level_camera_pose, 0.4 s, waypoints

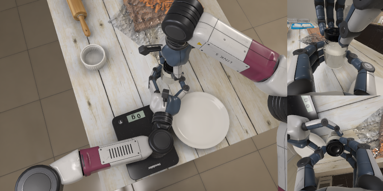R 81 665 319, 1 100 2, -20 -2 98, 43, tips 0 -30 144, 23 20 146, 0 30 146, -23 19 146. L 81 725 314, 18 15 97, 98 0 -18, 52, tips 0 35 144, 23 -35 146, 0 -34 146, -23 -33 146. Camera 830, -1 95 32, 100 1 0
R520666330501600502480498598043t500500500i500500500m500500500r500500500 L520681329518515597598500482052t500500500i500500500m500500500r500500500

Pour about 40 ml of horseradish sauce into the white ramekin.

R520665330501600502454499589028t500531487i500483494m500480495r500483494 L520681329518515597598500482037t500467489i500518496m500518496r500519496
